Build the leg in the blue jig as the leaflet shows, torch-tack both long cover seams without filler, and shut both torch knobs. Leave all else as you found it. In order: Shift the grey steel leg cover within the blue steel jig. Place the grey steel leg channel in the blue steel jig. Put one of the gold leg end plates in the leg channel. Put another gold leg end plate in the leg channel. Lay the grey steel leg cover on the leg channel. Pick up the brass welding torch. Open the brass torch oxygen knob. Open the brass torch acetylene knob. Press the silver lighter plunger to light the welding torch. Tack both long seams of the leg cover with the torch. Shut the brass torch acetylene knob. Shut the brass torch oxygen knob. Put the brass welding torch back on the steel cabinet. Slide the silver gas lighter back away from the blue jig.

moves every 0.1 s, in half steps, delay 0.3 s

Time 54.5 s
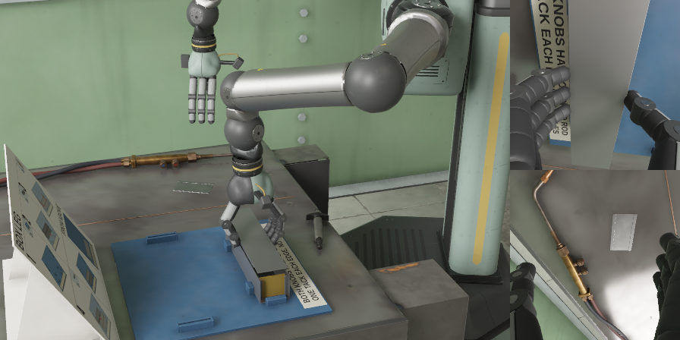C525 R468667710501600500489500401126t500425645i523574647m500574647r477574647e513573765 L496695598509600504405509472055t500540645i523467647m500466647r477466647e547600558

L502514501
L502508501
hold
hold
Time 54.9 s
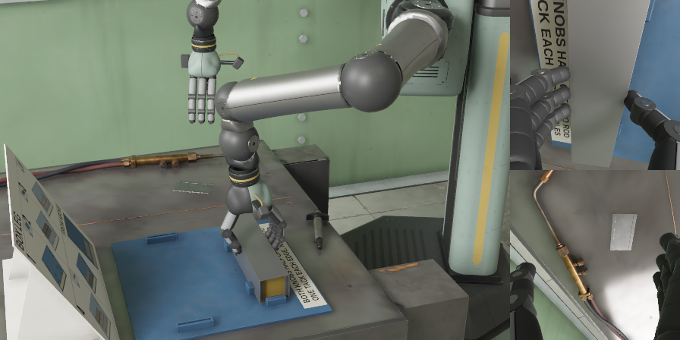C525 R468667710501600500489500401126t500425645i523574647m500574647r477574647e513574765 L496698598512599507405513472055t500539645i523466647m500466647r477466647e546600558

L502500499
L502498499
L502498499
hold
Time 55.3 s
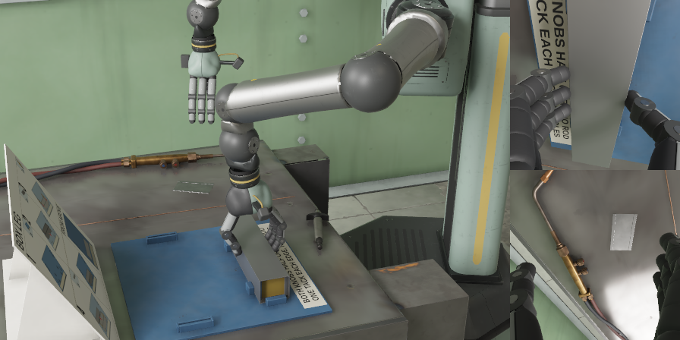C525 R468667710501600500489500401126t500425645i523574647m500574647r477574647e513574765 L496699598512599507405513472055t500539645i523466647m500466647r477466647e546600558

hold
R495500519491474504500t500503500i500497500m500497500r500497500 Lt500496500i500503500m500503500r500503500
R485500537481448507500t500507500i500493500m500493500r500493500 L502496499t500499500i500501500m500501500r500500501
R481500546477440508500t500510500i500490500m500490500r500490500 L502494501t500501500i500499500m500499500r500499500
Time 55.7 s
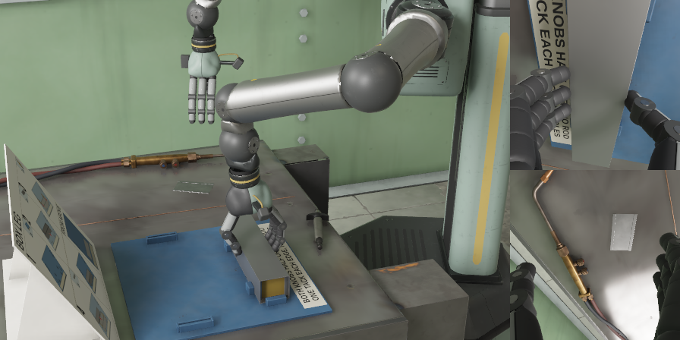C525 R468667710501600500489500401126t500425645i523574647m500574647r477574647e513574765 L496699598512599507405513472055t500539645i523466647m500466647r477466647e546600558

R481500545479440509500t500511500i500490500m500490500r500490500 L502490501
R482500543478440511500t500509499i500490499m500490499r500490499 L502470501t500501500i500499500m500498500r500499500
R482500543476438510500t500507500i500489500m500489500r500489500 L500454506500502500500t500501500i500498500r500498500
R481502545477438508500t500506500i500489500m500489500r500489500e513504535 L493456533499512502500t500505500i500494500m500494500r500494500
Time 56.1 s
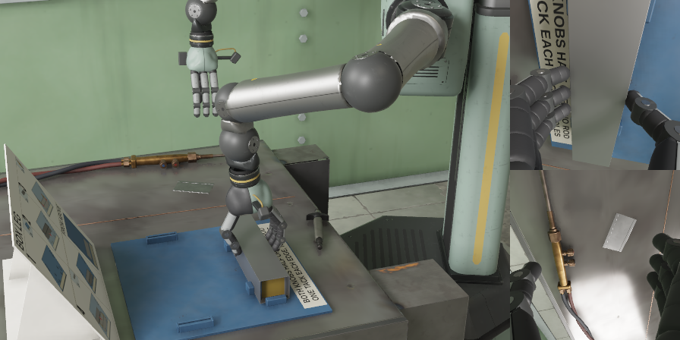C525 R464668717499599487526487404115t500433646i523565647m500565647r477565647e515574777 L496698598512599507405513472057t500541645i523465647m500466647r477466647e546600558

R480504542479438509500t500506500i500489500m500489500r500489500 L484470564499524502500i500492500m500492500r500492500e452476524
R480502542479438509500t500507500i500489500m500489500r500489500 L479486588500530500500e427468540
R480502542479438509500t500508499i500489500m500489500r500489500 L475494603499536502500t500501500r500496499e414474553
R480504542478440511500t500509499i500489500m500489500r500489500 L476500607501538502500e414482561
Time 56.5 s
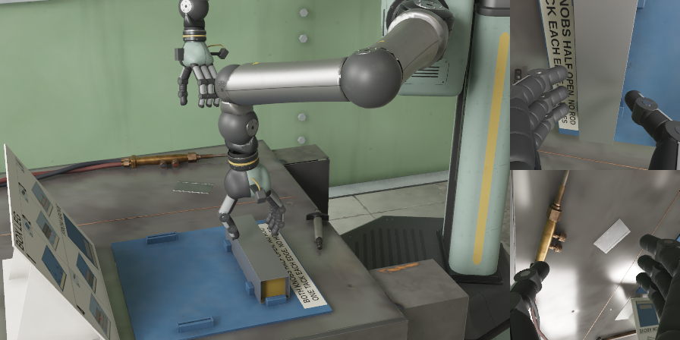C525 R460668726503595470567476430094t500441646i523552647m500552647r477552647e519575788 L495690603511599507403512478063t500543645i523462647m500462647r477462647e546599558

R482506541480440513500t500509500i500495500m500495500r500495500 L476500607501538502500e416484568
R483504539481442522500t500510500i500495500m500495500r500495500e494516498 L475500609501538502500e415474582
R485504537483446532500t500510500e501522517 L475502609501536502500e421474588
R485506537483448537500t500505500i500499500m500499500r500499500e506520524 L474498607501536504500
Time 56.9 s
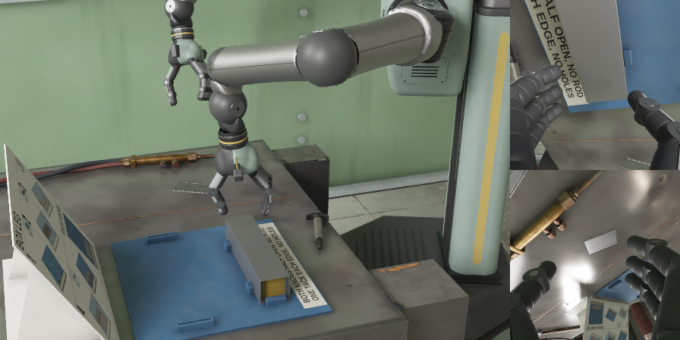C525 R456669735513590458592473472073t500449645i523540647m500540647r477540647e518576789 L490690625512599504401511505070t500545645i523457647m500457647r477457646e529593569

R486504535483448537500t500507499i500494499m500494499r500494499e504522522 L476500607501538502500
R486506535484448535500t500501500i500499500m500499500r500499500e501522517 L476502607501538502500
R484508535482448534500t500504500e499524512 L475500605501538502500
R483508537481448536500e498524506 L474500607503538503500
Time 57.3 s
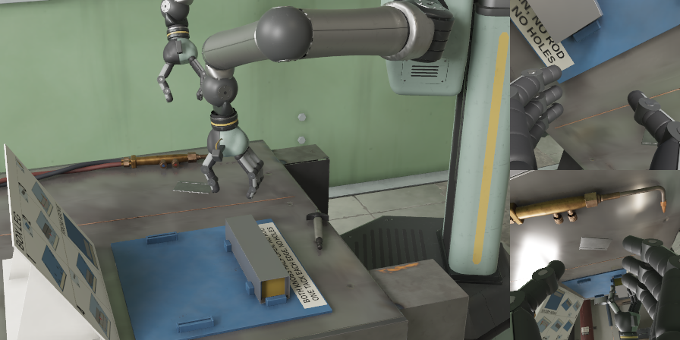C525 R452670743512586451599495515061t500458645i523537647m500537647r477537647e519579791 L484690649510599500406509533070t500545645i523457647m500457647r477457646e512588588

R486508535483448537500 L476500606503536505500
R486506534483448537500 L476500607501536504500
R484506533483448537500 L474500607501538502500
R484508533484448535500 L475502605501538502500
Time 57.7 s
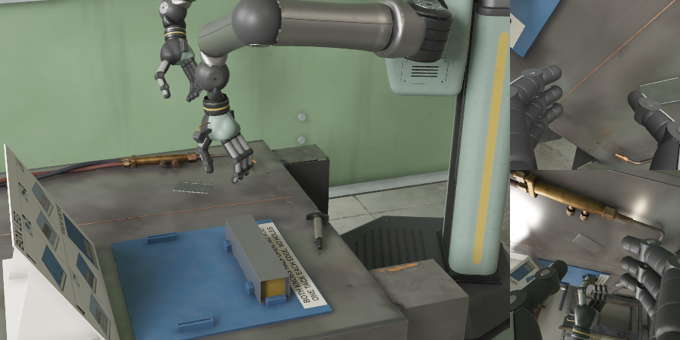C525 R448672750510582443583525550057t500461645i523536647m500536647r477536647e519584795 L478691672509600499420508559070t500545645i523457647m500457647r477457646e501587610

R488512528484450535500 L477502604501536504500
R490520520485458531500 L476500606501536504500
R493532509488468521500 L475500603501536502500
R498546491494482513500 L475500605503538503500
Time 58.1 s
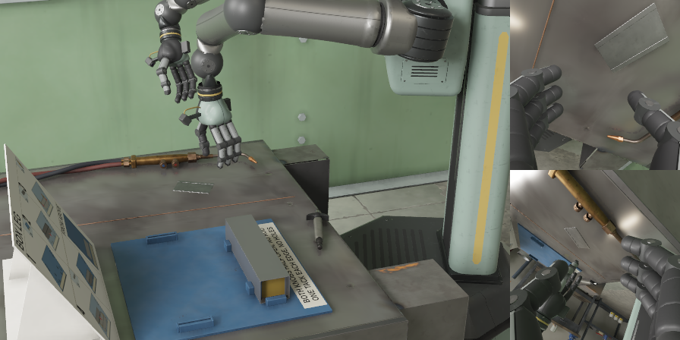C525 R444674758512577437547551572056t500462645i523536647m500536647r477536647e518588794 L472691696506600497440506580070t500545645i523457647m500457647r477457646e496588634

R504552480 L475502603503538505500
R505530483500500500500 L476506601501536504500
R504508493 L478514592501534502500
L488532559501522502500
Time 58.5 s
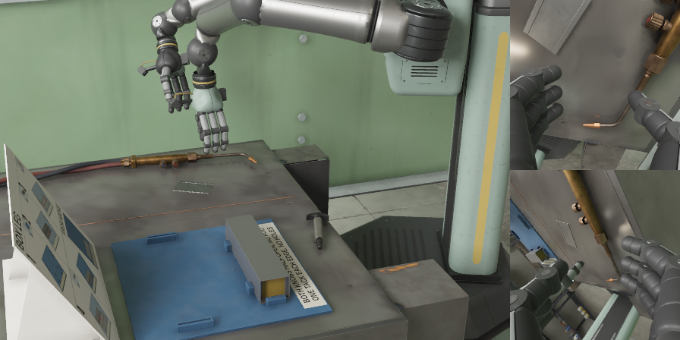C525 R443683759515574434524562575056t500462645i523536647m500536647r477536647e516599791 L466692720503600497465504593070t500545645i523457647m500457647r477457646e499590660

L496546522
L499534502
hold
L501500496
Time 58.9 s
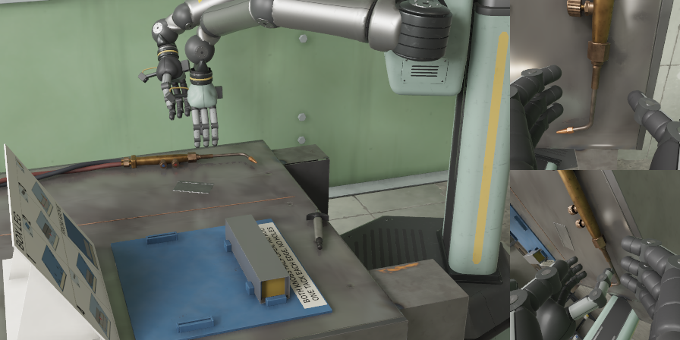C525 R443686757515574434524562575056t500462645i523536647m500536647r477536647e515601790 L463697737501600496484504599070t500545645i523457647m500457647r477457646e509598685

L501498496
L501498496502500501500
hold
R505496497
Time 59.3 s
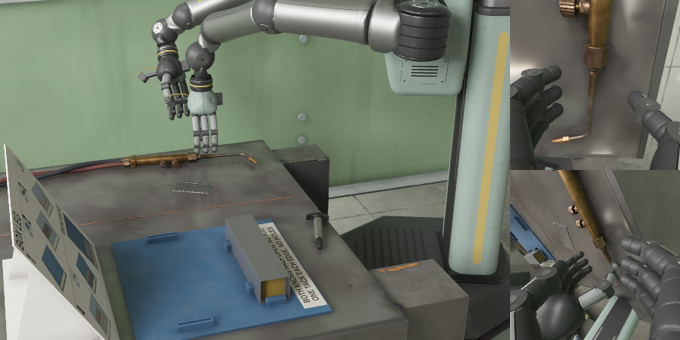C525 R443686757515574434524562575056t500462645i523536647m500536647r477536647e515601790 L463701737501600496484504599070t500545645i523457647m500457647r477457646e510602686

hold
hold
R503496497
hold
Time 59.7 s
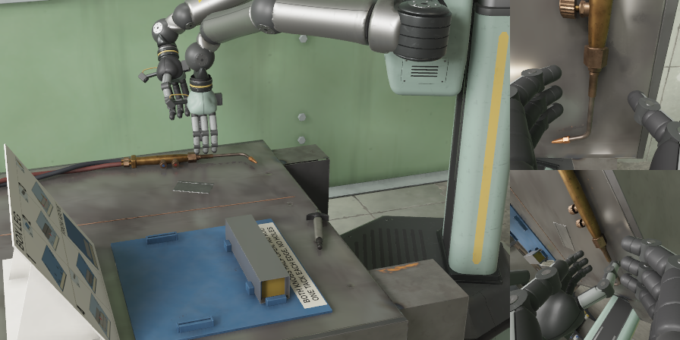C525 R443686757515574434524562575056t500462645i523536647m500536647r477536647e515601790 L462701737501600497484503599070t500545645i523457647m500457647r477457646e509601685

hold
Rt500495500m500488501
Rm500482497
Rt500496500m500482496
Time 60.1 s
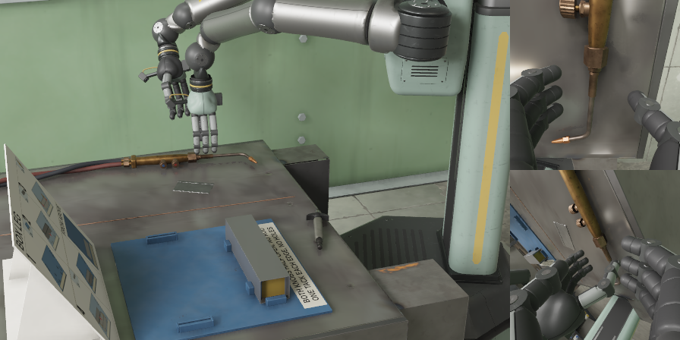C525 R443685757515574434524562575056t500462645i523536647m500536647r477536647e515600790 L462701737501600497484503599070t500545645i523457647m500457647r477457646e509601685

Rm500482495
Rm500483494
Rm500484493
Rm500484492
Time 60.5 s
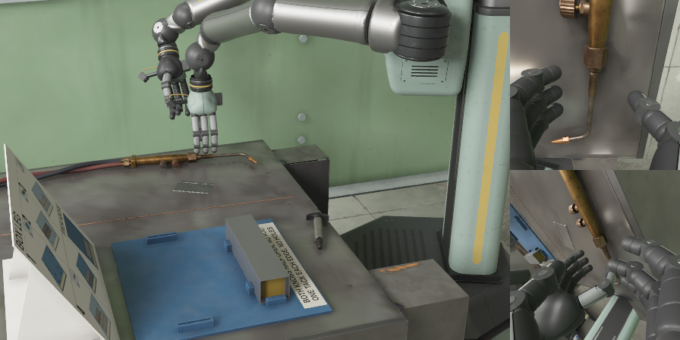C525 R443685757515574434524562575043t500458645i523536647m500519644r477536647e515600790 L462701737501600497484503599070t500545645i523457647m500457647r477457646e509601685

Rm500485491
Rm500486490
Rm500487489
Rm500488489
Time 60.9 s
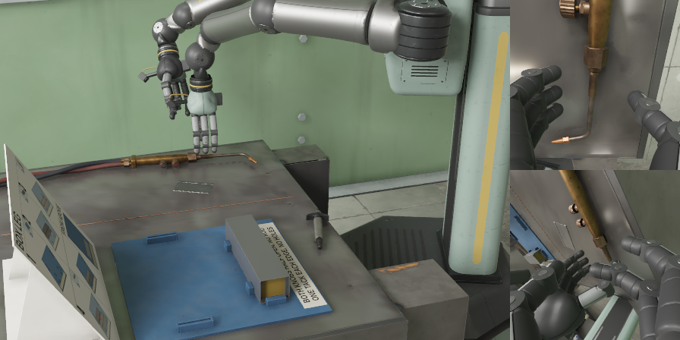C525 R443685757515574434524562575024t500458645i523536647m500500636r477536647e515600790 L462701737501600497484503599070t500545645i523457647m500457647r477457646e509601685

Rm500491490
Rm500494491 L503500497t500498500i500501499m500501499r500502500
Rm500497493 L505510497t500495500i500505499m500505499r500506500
Rm500498494 L507520496500502500500t500491500i500508499m500508499r500509500
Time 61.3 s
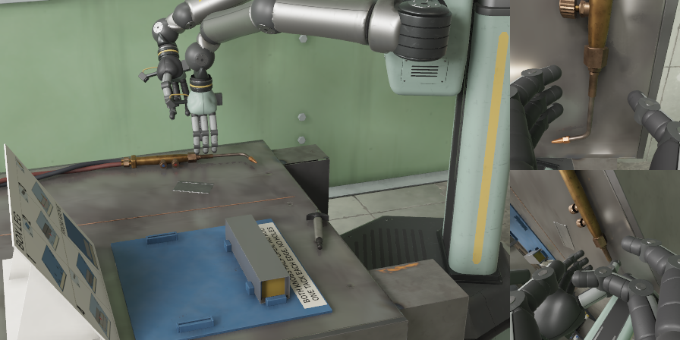C525 R443685757515574434524562575009t500458645i523536647m500484624r477536647e515600790 L462701737501600497484503599070t500545645i523457647m500457647r477457646e509601685

Rm500499494 L507522496t500489500i500510500m500510500r500511500
Rm500499494 L507522496t500488500i500511500m500511500r500512500
Rm500499494 L505520495t500488500i500512500m500512500r500512500e505528505
Rm500499495 L503516497t500488500i500512500m500512500r500512500e506526508
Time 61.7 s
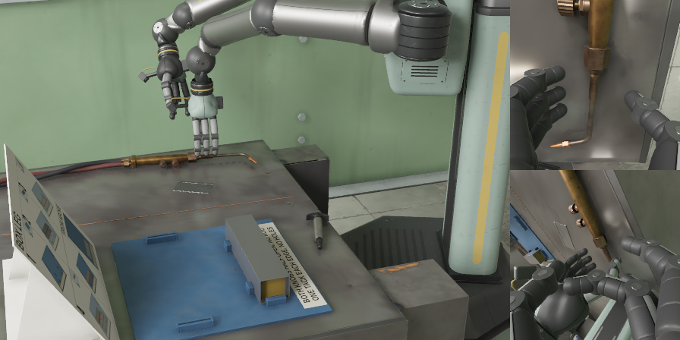C525 R443685757515574434524562575004t500458645i523536647m500480615r477536647e515600790 L463704736501600497485503599060t500540645i523462646m500462646r477463646e509603685

Rm500500496 L503508497t500488500i500512500m500512500r500512500e505516505
Lt500488500i500511500m500511500r500512500e503506505
Rm500500499 Lt500488500i500511500m500511500r500506500
Lt500492497i500504499m500504499r500504499
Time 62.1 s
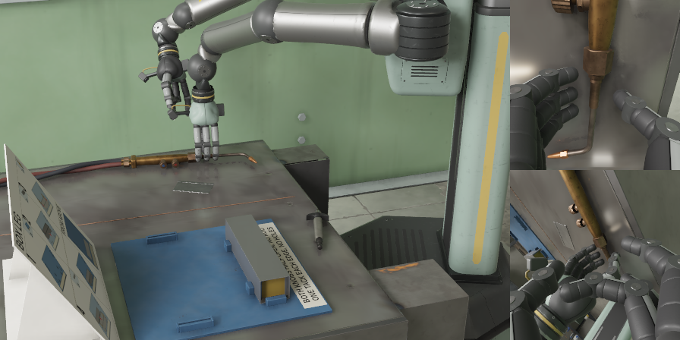C525 R443686757515574434524562575003t500458645i523536647m500479608r477536647e515601790 L464708736501600497485503599034t500527645i523476646m500476646r477477646e510607686

Lt500484493i500508497m500507497r500507497
Lt500477487i500512495m500510495r500512495
Lt500484492i500509496m500507497r500508497
Lt500490496i500509497m500505499r500505499
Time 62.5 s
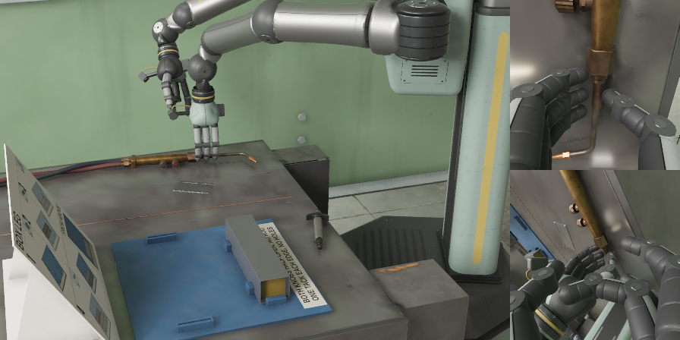C525 R443685757515574434524562575003t500458645i523536647m500479607r477536647e515600790 L464708736501600497485503599012t500516644i523484646m500486646r477485646e509607686

Lt500497500i500506498m500502500r500502500
Lt500501502i500503500m500500501r500500501
Lt500505503i500501500m500498501r500498501
Lt500506503i500500501m500497501r500497501e504498501
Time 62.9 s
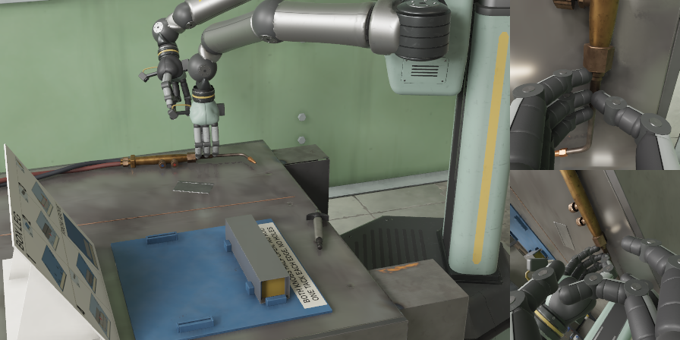C525 R443685757515574434524562575003t500458645i523536647m500479607r477536647e515600790 L464708736501600497485503599000t500505639i523488645m500491644r477492644e510607686

L502496499500502500500t500502501m500499500r500499500
L500484500t500499499i500500499m500501499r500501499
L500482500i500500499r500501499
Lt500499499i500499500m500500499
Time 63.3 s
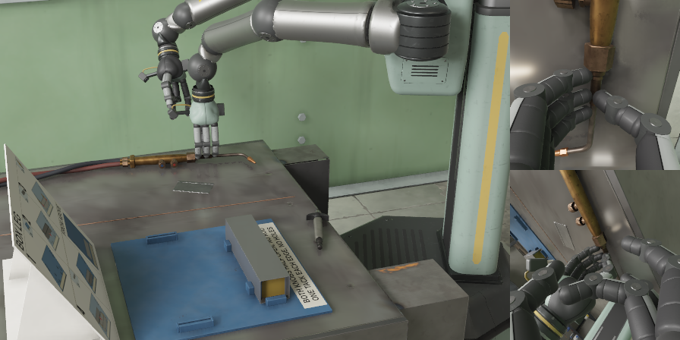C525 R443685757515574434524562575003t500458645i523536647m500479607r477536647e515601790 L464708736501600497485503599001t500508641i523488646m500489645r477491645e509606685

L503500497t500502500i500497500m500498500r500497500
L503508497t500510503i500493501m500492502r500491502e505520505
L503512497t500516504i500489501m500488503r500487503e505526505
L503512497t500517503i500488501m500487502r500486502e505524505
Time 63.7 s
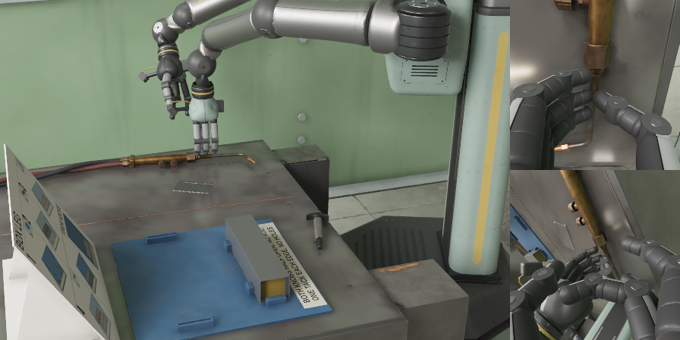C525 R443685757515574434524562575003t500458645i523536647m500479607r477536647e515600790 L463705736501600497486503599000t500507640i523487645m500490644r477491644e509604686

L503506497t500513502i500492500r500490501e505516505
L503500497t500509501i500496500e505506504
Lt500505501e503506503
hold
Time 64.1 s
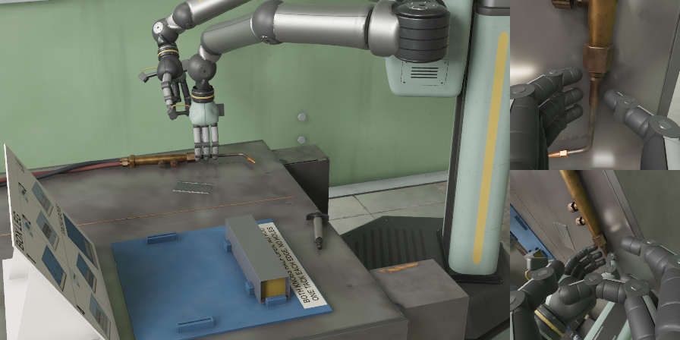C525 R443685757515574434524562575003t500458645i523536647m500479607r477536647e515601791 L463708736501600497486503599025t500521644i523476646m500478646r477478646e510607686

Lm500499500r500499500
hold
hold
hold
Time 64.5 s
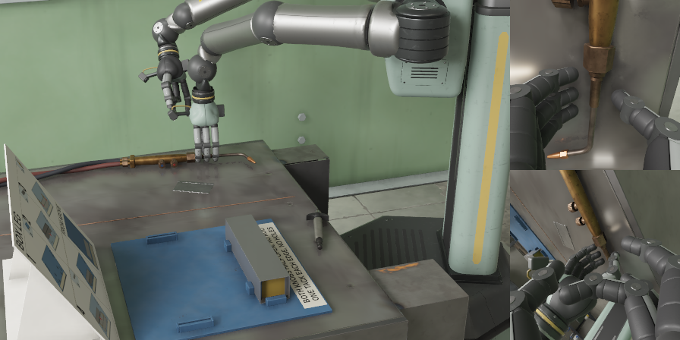C525 R443686757515574434524562575003t500458645i523536647m500479607r477536647e515601791 L463708736501600497486503599034t500527645i523474646m500475646r477475646e510608686

L501498496
hold
hold
R502498499
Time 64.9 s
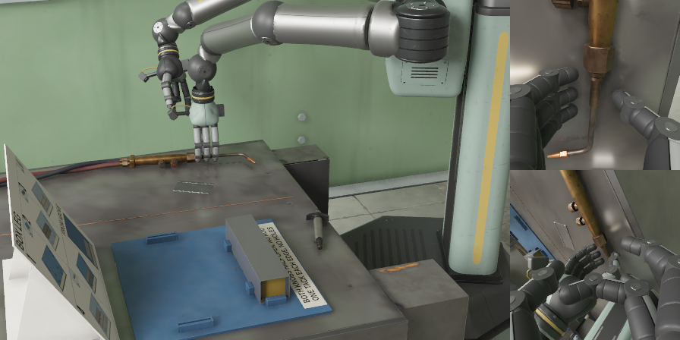C525 R443685757515574434524562575003t500458645i523536647m500479607r477536647e515601791 L463708736501600497486503599035t500527645i523474646m500474646r477474646e510608686

R502502499 L502502499
R502508499e497518495 L502510499e501514502
R502512499 L503512497e500518500
L501506496e501514502
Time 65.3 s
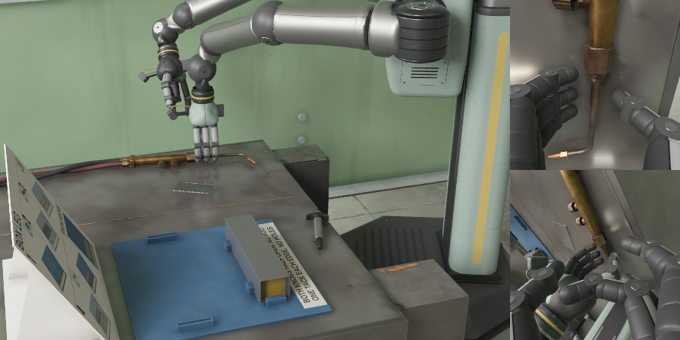C525 R443686757515574434524562575003t500458645i523536647m500479607r477536647e515601791 L463708736501600497485503599035t500527645i523474646m500474646r477474646e510608686

Re497508495 L502504494500500500500e503510503
hold
Lt500502501
hold
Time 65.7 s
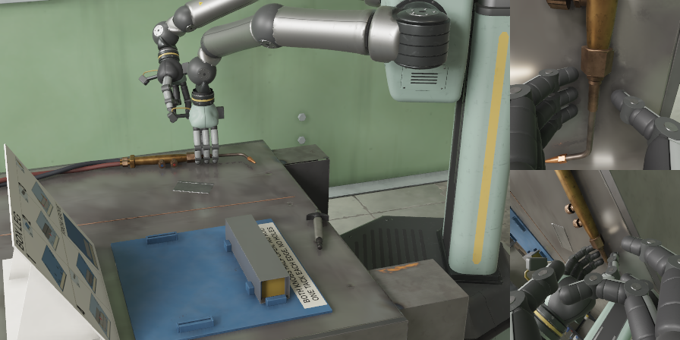C525 R443687757515574434524562575003t500458645i523536647m500479607r477536647e515603791 L463710736501600497486503599035t500526644i523474646m500474646r477474646e509610685

Lt500500501m500501500r500501500
Lt500496500i500504500m500504500r500504500
Lt500493500i500507500m500508500r500508500
Lt500490500i500511500m500510500r500510500
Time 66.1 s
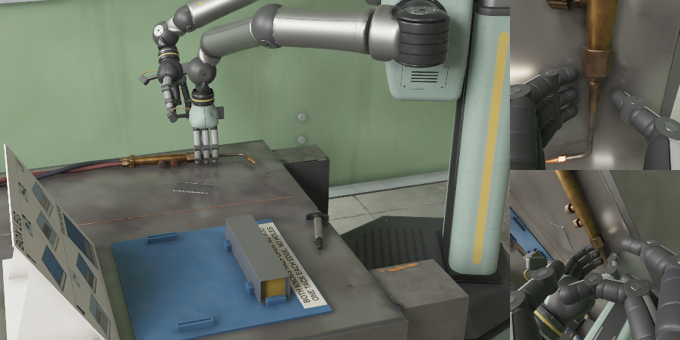C525 R443688757515574434524562575003t500458645i523536647m500479607r477536647e515603791 L463710736501600498486502599035t500527644i523474646m500474646r477474646e509610685

Lt500489500i500511500m500511500r500511500
Lt500496498i500501499m500501499r500501499
Lt500488495i500504498m500503498r500504498
Lt500479488i500509495m500508495r500508495
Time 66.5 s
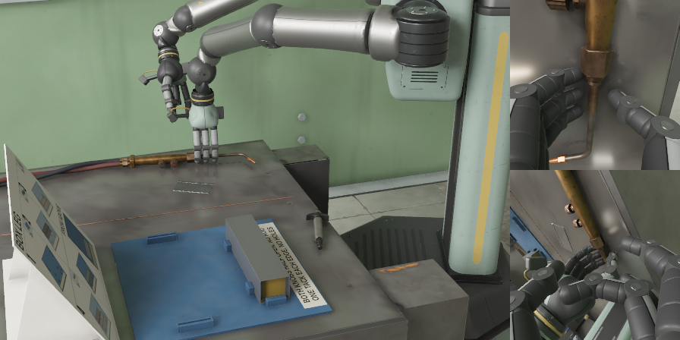C525 R443688757515574434524562575003t500458645i523536647m500479607r477536647e515603791 L463710736500600498486502599022t500521645i523481647m500482646r477482646e509610685

Lt500473485i500516494m500515494r500515494
Lt500478489
Lt500481490m500513496r500512496
hold
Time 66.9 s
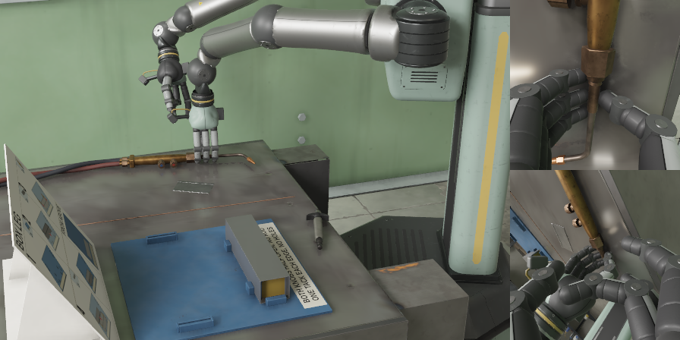C525 R443688757515574434524562575003t500458645i523536647m500479607r477536647e515603791 L463711736501600497486503599006t500511640i523485645m500486644r477487644e509610685

Lt500480489m500514495r500513495
Li500514495
L502498499
hold
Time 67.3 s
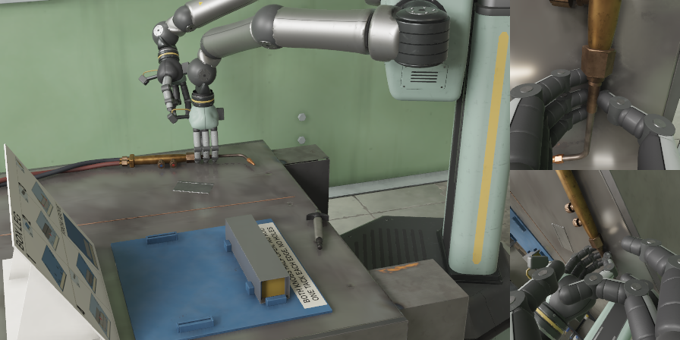C525 R443688757515574434524562575003t500458645i523536647m500479607r477536647e515603791 L463711736501600497486503599005t500510641i523486645m500487645r477488645e509610685

hold
hold
hold
hold
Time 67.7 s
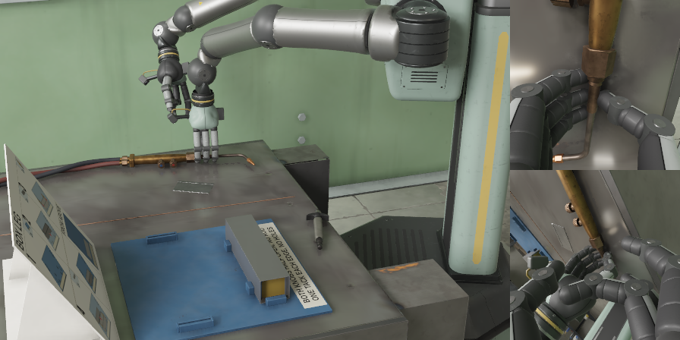C525 R443688757515574434524562575003t500458645i523536647m500479607r477536647e515603791 L463711736501600497486503599005t500510641i523487645m500488645r477488645e509610685

hold
hold
hold
hold
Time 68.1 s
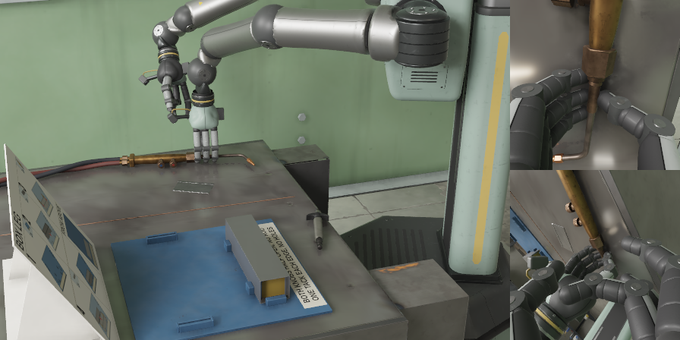C525 R443688757515574434524562575003t500458645i523536647m500479607r477536647e515603791 L463711736501600497486503599005t500510641i523487645m500488645r477488645e509610685

L511494489507502496500
L522480479521502491500e445484401
L528466473532502488500e436486359
L530458469535504487500e448494359
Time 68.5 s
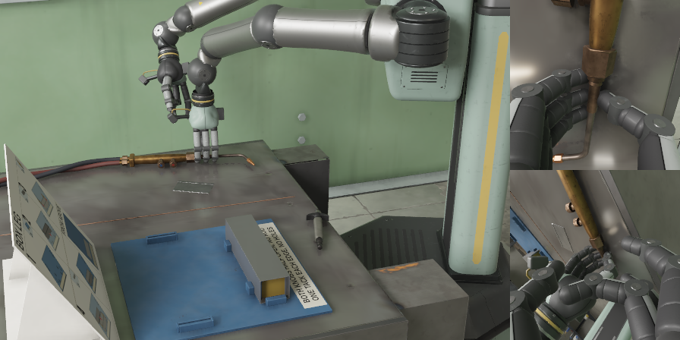C525 R443688757515574434524562575003t500458645i523536647m500479607r477536647e515603791 L464711736501600497486503599005t500510641i523487645m500488645r477488645e509610685

R503500488 L530460467535504485500
R506504471 L530464467533504485500
R508506457 L529466464533504485500
R507506454 L527468464535504485500
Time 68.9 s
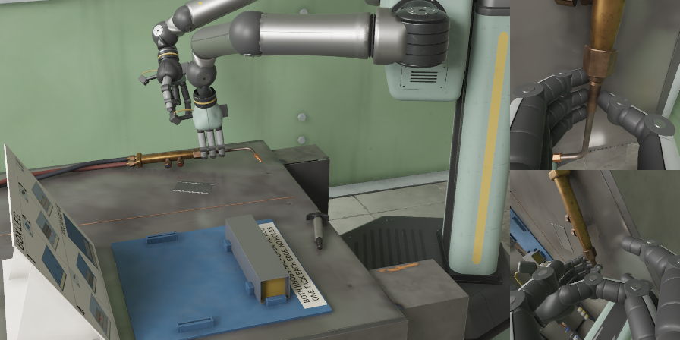C525 R443688757515574434524562575003t500458645i523536647m500479607r477536647e515603791 L469704730509598520488481598005t500510641i523487645m500488645r477488645e497607659

R509508455 L526472460535504485500
R508508457 L524474459533504485500
R506506456499500502500 L522476458533504485500
R507506454 L523478457535504485500
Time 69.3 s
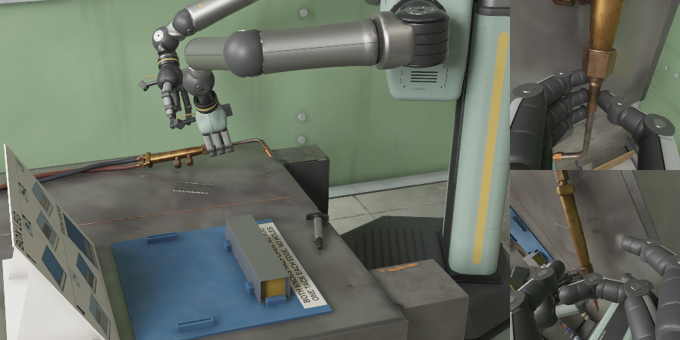C525 R444690748515574434524562575003t500458645i523536647m500479607r477536647e515602789 L475697723520588544487458590005t500510641i523487645m500487645r477488645e495609632

R509506455 L518484466526502489500
R508508457 L509490484512502495500
R506508458 Lt500481490i500512495m500515494r500515494
R506508456
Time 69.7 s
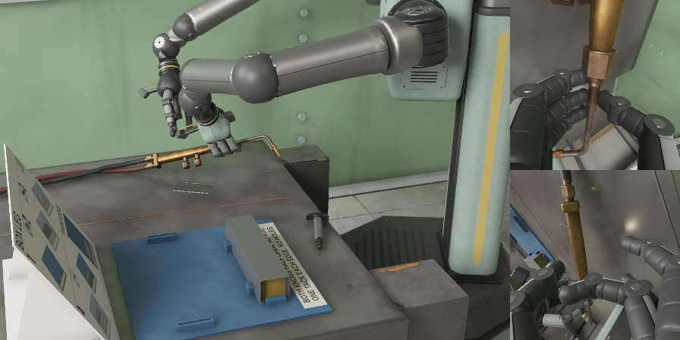C525 R445692738514574434524562575003t500458645i523536647m500479607r477536647e514602788 L480692714530572563484439577005t500510641i523487645m500487645r477487645e500615611

R507506454
R508506457
R507504467
R504500485
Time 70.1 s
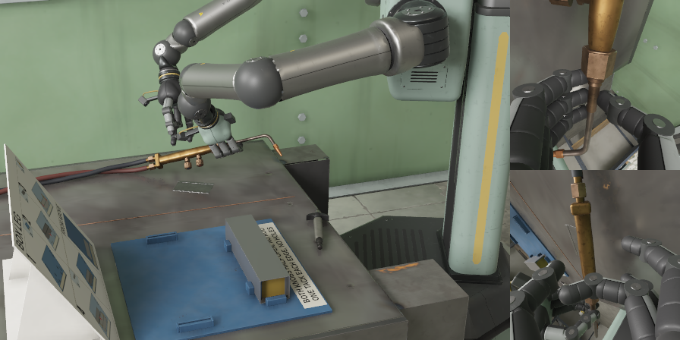C525 R446694728515574434524562575003t500458645i523536647m500479607r477536647e513602785 L480692714531570565484437576005t500510641i523487645m500487645r477488645e501617608

hold
hold
hold
hold
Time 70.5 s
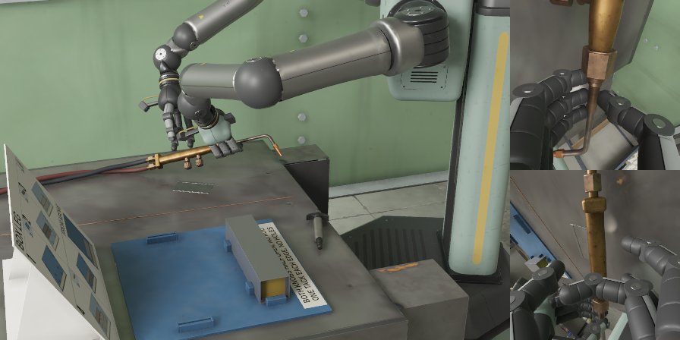C525 R447695723514574434524562575003t500458645i523536647m500479607r477536647e512603783 L480692714531570565484437576005t500510641i523487645m500488645r477488645e501617608

hold
hold
hold
R503512488504498499500
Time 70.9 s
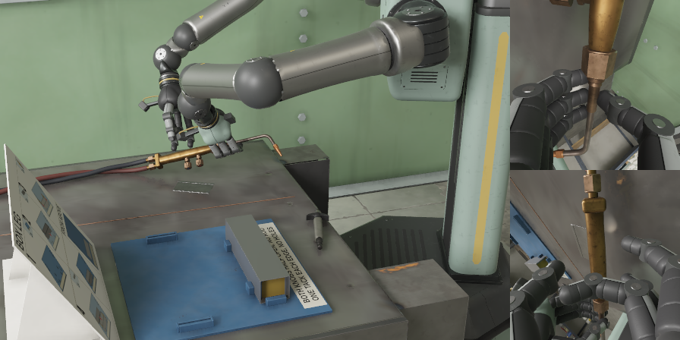C525 R447695723514574434524562575003t500458645i523536647m500479607r477536647e512603783 L480692714531570565484437576005t500510641i523487645m500488645r477488645e501617608

R506526479509498498500
R510528474507498496500
R508524477505498497500
R507522481
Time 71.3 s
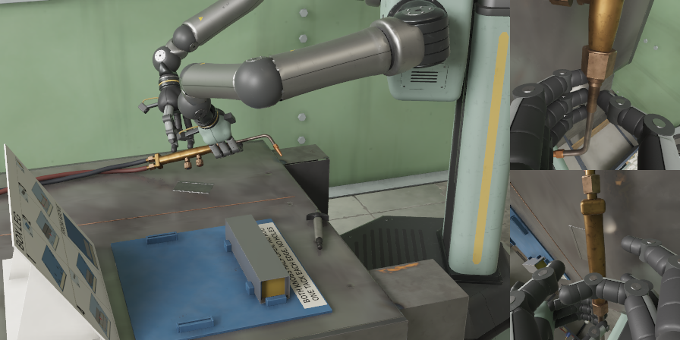C525 R448697721515575436523560576003t500458645i523536647m500479607r477536647e512603781 L480692714531570564484437576005t500510641i523487645m500487645r477488645e501617608

R506518485
R505510491
Lt500481490m500515493r500515492
hold
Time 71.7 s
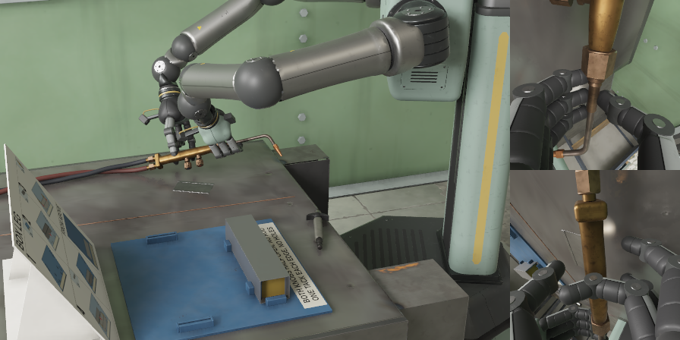C525 R449703717517577438524557578003t500458645i523536647m500479607r477536647e510606776 L480692714531570565484437576005t500510641i523487645m500487645r477488645e501617608

hold
Rt500519500i500488501r500488501
Rt500521501i500486499r500486499
Rt500521501i500486499r500486499
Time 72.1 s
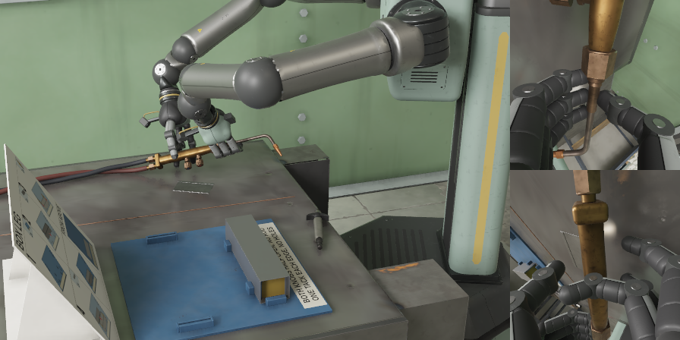C525 R449704716517577438524558578003t500458645i523536647m500479607r477536647e510607775 L480692714531570565484437576005t500510641i523487645m500488645r477488645e501617608

Rt500520499i500485498r500485498
Rt500519497i500487498r500487498
Rt500515497i500487497r500487497
Rt500521494i500486496r500486496
